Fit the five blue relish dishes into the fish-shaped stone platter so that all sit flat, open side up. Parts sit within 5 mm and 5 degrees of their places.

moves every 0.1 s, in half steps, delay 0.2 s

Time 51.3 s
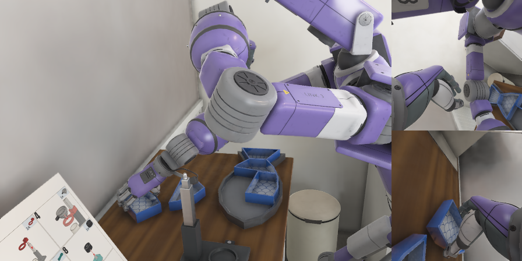C523 R451649470468582547417499445083t515496624i521594625m504594625r488589622e541597511 L529563488487590542431522431016t515469625i521437625m504438625r487437621e518550384

Rt500517501
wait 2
R500490500
R503478504502498498500
R507460513502492500500
R511450526500484500500
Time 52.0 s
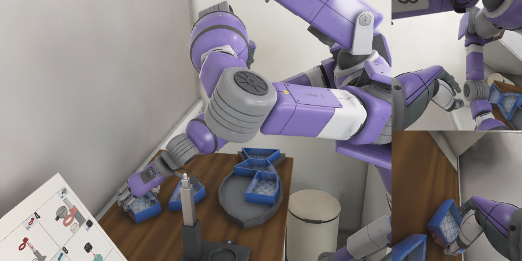C523 R451648470468582547417500445081t515498625i522594625m504594625r488588622e541596512 L529563488487590542432522431016t515469625i521437625m504438625r487437621e518550384

R519454545500476500500
R527462566500468500500
R536480581500464500500e535484620
R540490590500464500500
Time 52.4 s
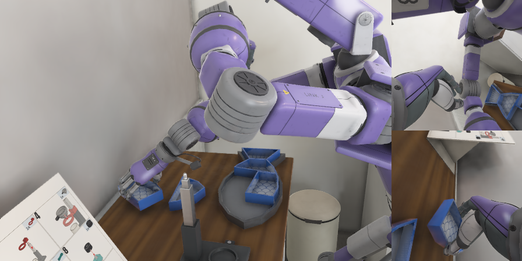C523 R454639477462582543425500434081t515498625i522594625m504594625r488588622e543593528 L529563488487590542432523431016t515469625i521437625m504438625r487437621e518550384

R540496592500464498500
R538498595500464498500
R538500595498464498500
R540500594500462498500
